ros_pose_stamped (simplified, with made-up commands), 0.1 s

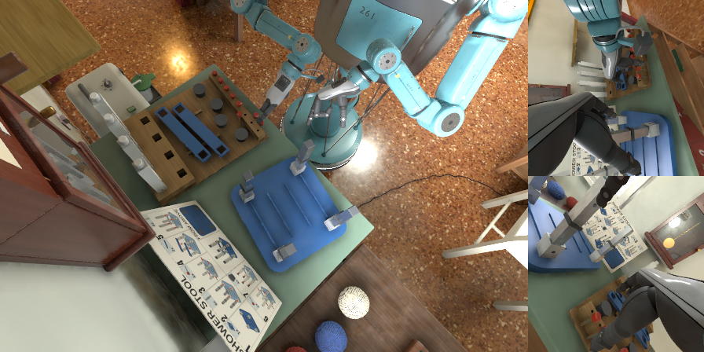R 428 -182 879, 23 -19 -96, 96 -11 25, 60, tips 15 -5 125, 15 98 126, 6 44 74. L 430 -3 980, 49 27 -83, -39 92 7, 58, tips 15 4 125, 15 -95 127, 7 -44 74. Base. Camera 910 -4 1732, -31 -9 -95, -48 88 7
right_pose: {position: {x: 0.4280, y: -0.1821, z: 0.8789}, orientation: {x: 0.745, y: 0.650, z: 0.025, w: 0.147}}
right_gripper: {position: 0.0602}
right_thumb: {thumb_x: 0.0154, thumb_y: -0.0045, thumb_z: 0.1251}
right_index: {index_x: 0.0153, index_y: 0.0975, index_z: 0.1260}
right_middle: {middle_x: 0.0062, middle_y: 0.0437, middle_z: 0.0738}
left_pose: {position: {x: 0.4296, y: -0.0027, z: 0.9801}, orientation: {x: -0.181, y: 0.939, z: 0.093, w: 0.277}}
left_gripper: {position: 0.0581}
left_thumb: {thumb_x: 0.0149, thumb_y: 0.0038, thumb_z: 0.1251}
left_index: {index_x: 0.0153, index_y: -0.0951, index_z: 0.1268}
left_middle: {middle_x: 0.0067, middle_y: -0.0436, middle_z: 0.0740}
base: {forward: 0.0000, left: 0.0000, turn_left: 0.000}

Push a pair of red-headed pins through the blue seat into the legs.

right_pose: {position: {x: 0.4266, y: -0.1980, z: 0.8776}, orientation: {x: 0.735, y: 0.657, z: -0.006, w: 0.167}}
right_gripper: {position: 0.0559}
right_thumb: {thumb_x: 0.0154, thumb_y: -0.0019, thumb_z: 0.1246}
right_index: {index_x: 0.0153, index_y: 0.0940, index_z: 0.1253}
right_middle: {middle_x: 0.0062, middle_y: 0.0437, middle_z: 0.0741}
left_pose: {position: {x: 0.4303, y: -0.0139, z: 0.9761}, orientation: {x: -0.173, y: 0.939, z: 0.090, w: 0.282}}
left_gripper: {position: 0.0571}
left_thumb: {thumb_x: 0.0150, thumb_y: 0.0021, thumb_z: 0.1243}
left_index: {index_x: 0.0153, index_y: -0.0968, index_z: 0.1251}
left_middle: {middle_x: 0.0071, middle_y: -0.0436, middle_z: 0.0741}
